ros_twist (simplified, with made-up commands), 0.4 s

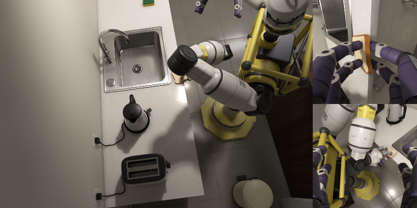R 391 -51 471, -10 79 -60, 95 -9 -29, 202, tips 29 -117 235, 29 116 235, -29 116 235, -29 -116 235. L 499 167 25, 67 36 -64, -57 -30 -76, 12, tips 29 20 234, 29 -18 235, -29 -18 235, -29 19 235. Camera 316 952 1527, 18 -31 -93, -93 -36 -6

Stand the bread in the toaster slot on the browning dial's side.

right_twist: {linear: {x: 0.000, y: 0.000, z: 0.000}, angular: {x: 0.00, y: 0.00, z: 0.00}}
right_gripper: {position: 0.202}
right_thumb: {thumb_x: 0.000, thumb_y: 0.000, thumb_z: 0.000}
right_index: {index_x: 0.000, index_y: 0.000, index_z: 0.000}
right_middle: {middle_x: 0.000, middle_y: 0.000, middle_z: 0.000}
right_ring: {ring_x: 0.000, ring_y: 0.000, ring_z: 0.000}
left_twist: {linear: {x: -0.002, y: -0.001, z: 0.029}, angular: {x: 0.00, y: 0.00, z: 0.00}}
left_gripper: {position: 0.007}
left_thumb: {thumb_x: 0.000, thumb_y: -0.006, thumb_z: 0.000}
left_index: {index_x: 0.000, index_y: 0.000, index_z: 0.000}
left_middle: {middle_x: 0.000, middle_y: 0.000, middle_z: 0.000}
left_ring: {ring_x: 0.000, ring_y: 0.000, ring_z: 0.000}
